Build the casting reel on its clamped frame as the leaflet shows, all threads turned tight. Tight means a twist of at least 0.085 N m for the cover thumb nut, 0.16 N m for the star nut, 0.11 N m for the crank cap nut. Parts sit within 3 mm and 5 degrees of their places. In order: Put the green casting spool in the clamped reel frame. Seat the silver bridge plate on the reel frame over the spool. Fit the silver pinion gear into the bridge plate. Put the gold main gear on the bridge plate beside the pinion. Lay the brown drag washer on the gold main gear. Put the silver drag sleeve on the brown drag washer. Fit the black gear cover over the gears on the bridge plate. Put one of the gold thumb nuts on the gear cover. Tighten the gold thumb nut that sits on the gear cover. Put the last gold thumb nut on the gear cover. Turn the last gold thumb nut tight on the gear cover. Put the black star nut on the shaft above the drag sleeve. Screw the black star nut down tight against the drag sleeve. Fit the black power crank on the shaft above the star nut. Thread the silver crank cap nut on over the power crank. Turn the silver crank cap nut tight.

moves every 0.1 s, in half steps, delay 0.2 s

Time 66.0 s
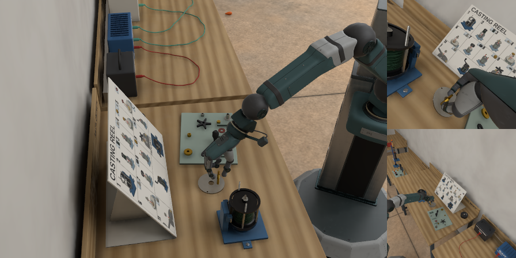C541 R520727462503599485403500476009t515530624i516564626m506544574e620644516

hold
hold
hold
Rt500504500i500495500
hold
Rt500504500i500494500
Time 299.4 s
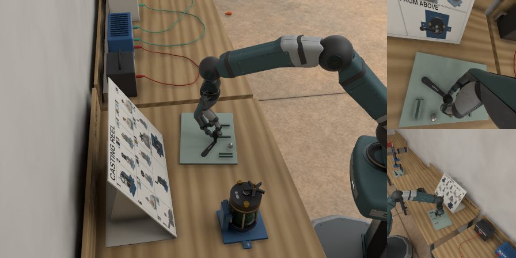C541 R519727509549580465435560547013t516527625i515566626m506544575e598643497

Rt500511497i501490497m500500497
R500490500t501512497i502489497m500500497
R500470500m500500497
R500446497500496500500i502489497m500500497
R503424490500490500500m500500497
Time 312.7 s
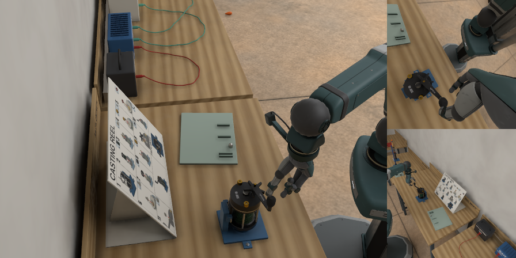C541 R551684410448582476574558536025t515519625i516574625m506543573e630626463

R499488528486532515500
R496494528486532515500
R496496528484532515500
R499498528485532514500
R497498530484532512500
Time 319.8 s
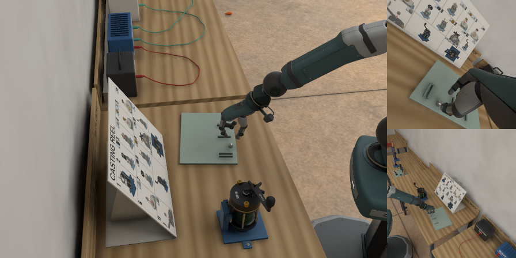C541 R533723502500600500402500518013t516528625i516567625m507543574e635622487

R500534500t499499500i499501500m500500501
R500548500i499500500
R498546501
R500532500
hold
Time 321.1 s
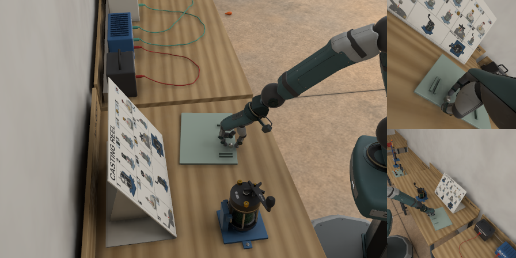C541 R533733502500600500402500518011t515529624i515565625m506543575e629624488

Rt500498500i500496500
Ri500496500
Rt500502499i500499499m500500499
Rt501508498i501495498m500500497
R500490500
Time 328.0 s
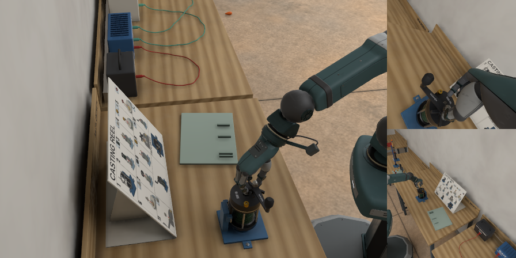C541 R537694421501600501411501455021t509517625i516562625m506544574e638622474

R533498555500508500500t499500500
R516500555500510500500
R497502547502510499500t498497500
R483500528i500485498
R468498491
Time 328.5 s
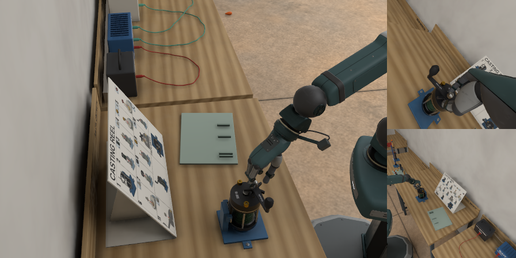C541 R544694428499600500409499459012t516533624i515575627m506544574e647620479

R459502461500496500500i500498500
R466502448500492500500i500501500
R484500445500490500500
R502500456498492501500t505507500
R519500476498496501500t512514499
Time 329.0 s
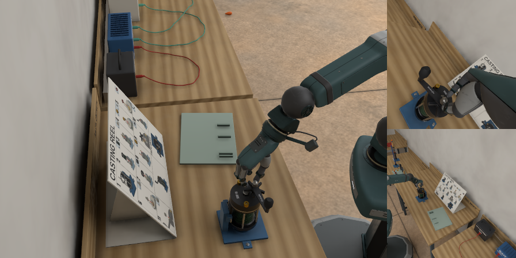C541 R537694425500600500409500458012t511525625i516561625m506544574e640621476

R531498505t513521498
R539500539500504500500t504510498
R532498543500506500500t500501500
R515500524t498497501
Rt498497501
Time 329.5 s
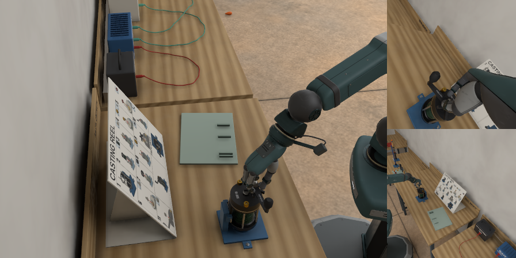C541 R542694423500600500410500456004t518534624i516562625m506544574e644620477

Ri499494499
Rt499499500i499493499
R500502520500504500500i499492498
R502502543500508500500i499491498
R496502548500510497500i500488497
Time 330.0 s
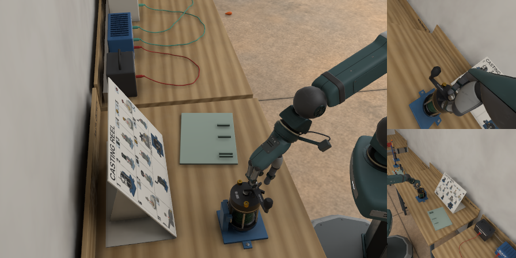C541 R544694425499600500410499457009t516531625i516568627m506544574e646620479

R483500528i502481496
R466500488502500499500i501492498
R459502461500494500500i500502501
R469500448500492500500i499505502
R484500445500490500500i499505501
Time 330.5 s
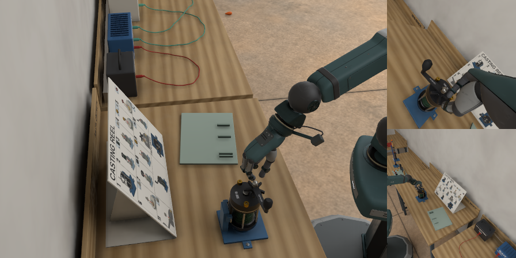C541 R541694430500600500408500461004t515531624i516557624m506544574e645620478

R501500454498492501500t504507499
R518500474498496501500t511515499
R530498507t509521497
R538500541500504500500t503508498
R532500556498508501500t499500500
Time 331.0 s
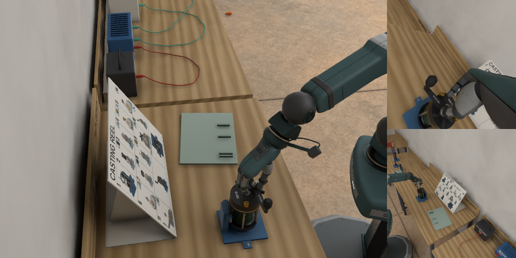C541 R538694419500600500411500455011t514526625i515562625m506544574e639621475

R516502555500510500500t498497501
R499504546502510499500
R483502528i501486498
R468500491500500500500i501491498
R460500460502496499500t500499500i500498500
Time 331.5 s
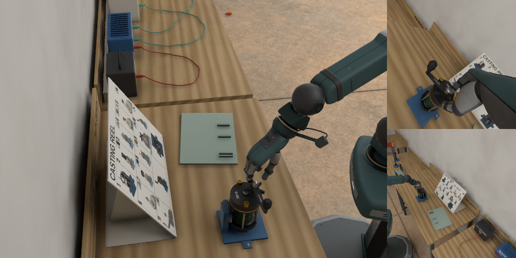C541 R544695431500600500408500460009t516532624i515568626m506544574e648620480

R468500447500492500500i500501500
R484500445500490500500
R502500456498492501500t505507499
R517502475498496501500t511515499
R529500506t510521498
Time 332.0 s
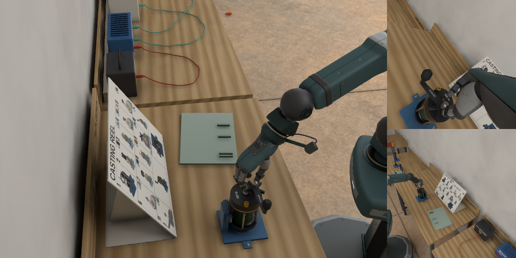C541 R537694423500600501410501456019t506519625i516562625m506544574e638621475

R538500541500504500500t503509499
R533498555500508500500t499500500
R518498554500510500500
R497502547502510499500t498497500
R483502528i500486498
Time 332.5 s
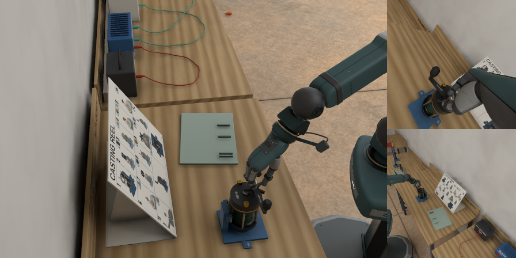C541 R544694425499600500410499457007t517534624i516569626m506544574e646620478

R468500491i501491499
R460500460500496500500i500498500
R468500447500492500500i500501500
R484500445500490500500
R502500456498492501500t505506499
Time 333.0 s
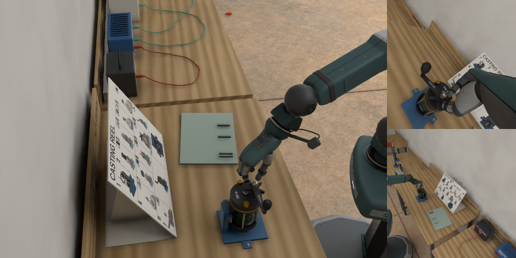C541 R538694427500600500408500460006t515531624i516561625m506544574e642621477

R518502477498496501500t512514499
R530500503t514521498
R537500537500504500500t506512498
R533498558500508500500t500502500
R517498557500510500500t497497501
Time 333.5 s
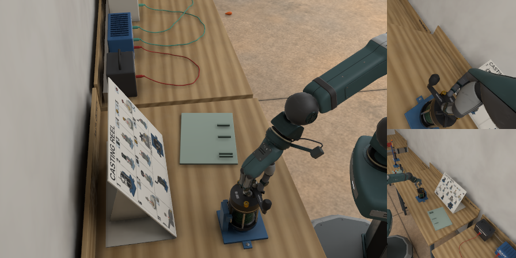C541 R540695420500600500411500455007t516531624i516562625m506544574e641621476

R506502548502510499500
R504502532i500485498
R503500510i500489498
Ri500498500
R498500501500500500500
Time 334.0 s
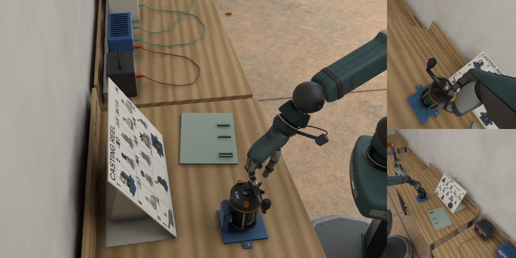C541 R545694432500600500408500461007t515532624i516564626m506544574e649620480

R492498499
R478500494i500501500
R467502482
R461500461500496500500
R470498445500492500500
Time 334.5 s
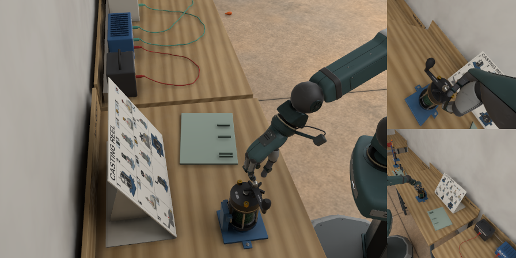C541 R542694431500600500408500461006t515531624i516562625m506544574e647620479

R484500445500490500500
R502500456498492501500
R519500476498496501500t513514499
R531500502t517521498
R537500537500504500500
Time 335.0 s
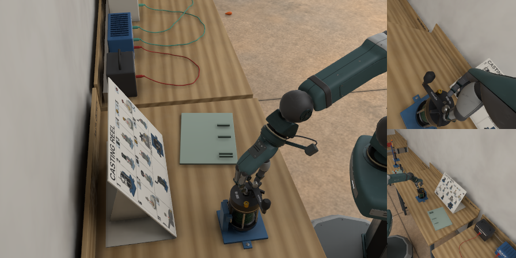C541 R537694421501600501411501455022t503516625i516562625m506544574e638622474

R532498556500508500500t500502500
R517498557500510500500t497497501
R497502547500510500500
R481502529i500486497
R470498493i500491498
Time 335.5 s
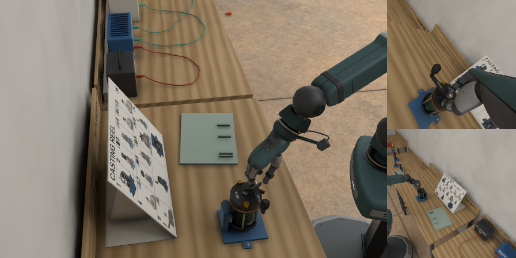C541 R544694428499600500409499459011t517533624i515575627m506544574e647620479

R460500460502496499500t499499500i500498500
R468500447502492499500i500501501
R484500445500490500500
R502500456498492501500t505506499
R519502476498496501500t513514499
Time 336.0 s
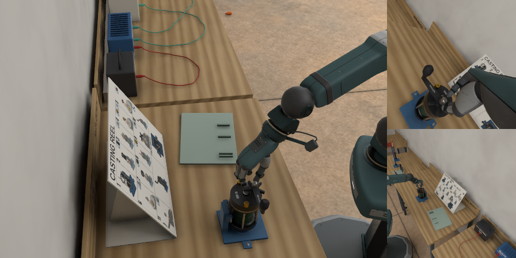C541 R537694425501600500409501458012t511525625i516562625m506544574e640621476

R531500502t516521499
R537500537500504500500t507514498
R533498558500508500500t500502500
R517500557500510500500t497497501
R497502547502510499500
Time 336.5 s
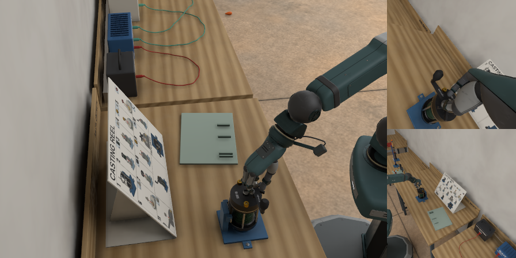C541 R542694423500600500410500456004t518534624i516563626m506544574e644620477

R482500526t498498500i500485497
R468500491i500491498
R460502460500496500500i500498500
R468500447500492500500i500501500
R484500445500490500500i500502500
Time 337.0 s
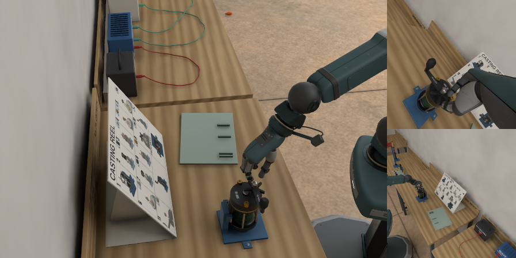C541 R540694430500600500408500461006t515531625i515561625m506544574e644620478

R502500469t505506499
R518502514498504501500t513514499
R524502532t516518498
R514500522t513516497
R502500509500502500500t507510498
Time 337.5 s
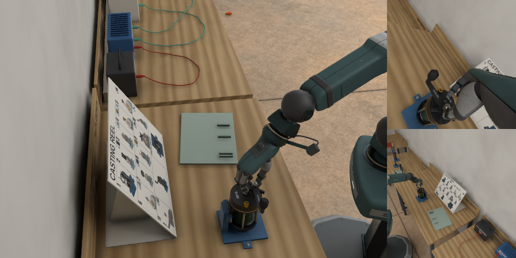C541 R538695423500600500410500457015t509522625i516562625m506544574e640621476

hold
Rt501505499
Rt499504499
Rt498504499
Rt497503499
Rt496503499
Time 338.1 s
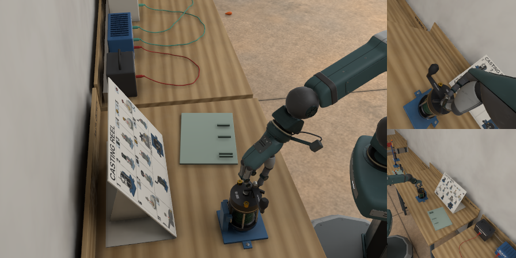C541 R540695426500600500409500458004t521534624i516562625m506544574e643621477

Rt496502500
Rt496502500
Rt496502500
R510500513500502500500t497502499
R528500534500504500500t498502499
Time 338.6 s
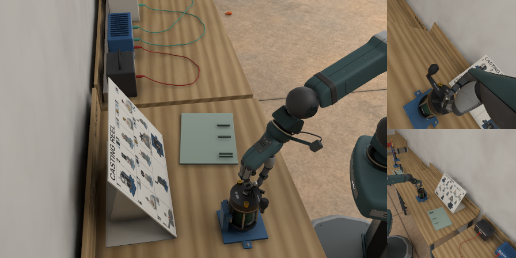C541 R540695426500600500409500458005t517533624i516562625m506544574e643621477

R522498536500506500500t500499500
R495498516t501497501
R469502485500500500500t501497501
R461502461500494500500
R469500448500492500500
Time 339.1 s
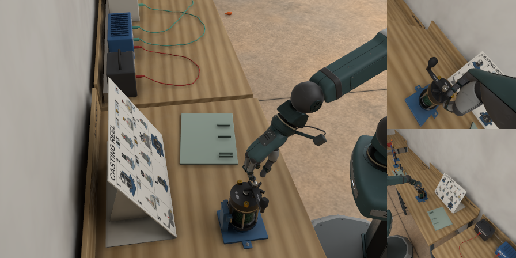C541 R542694431500600500408500461005t514533624i516563625m506544574e647620479

R484500445500490500500
R501500454500492500500t506506499
R518502474498496501500t513514499
R531500505t516521498
R539500539500504500500
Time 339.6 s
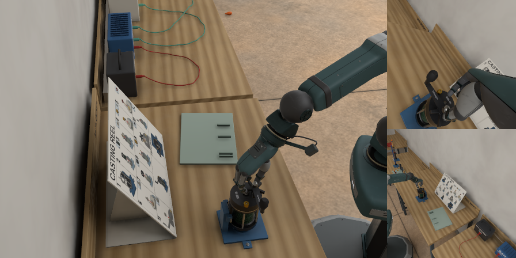C541 R537695422500600501410501456021t503517625i516563625m506544574e638622474

R534498557500508500500t500502499
R521500559500512500500t497497501
R503502550502510499500i500492499
R483500528502506499500i500484498
R463500487500500500500
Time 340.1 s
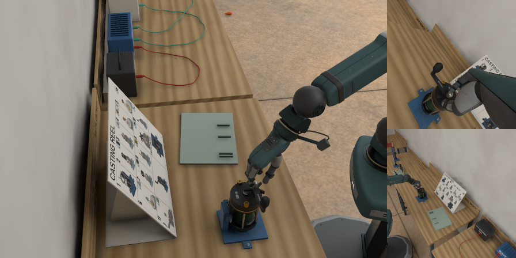C541 R544695428499600500409499459011t517533624i515576627m506544574e648620479

R452502456500496500500i500499500
R463500443500492500500
R480500440500490500500
R502500449500490500500i500501500
R523500473t515514499
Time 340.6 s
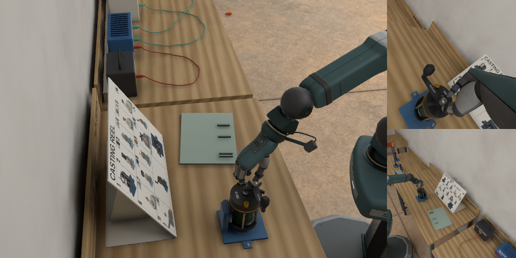C541 R536695425500600500409500459012t510525625i515561626m506544574e639621476

R540500503498500501500t520520500
R548500534498506501500t526522499
R535500551498508501500t513512498
R518498541500506500500t502499500
R509502528502504499500t497494501i500493498
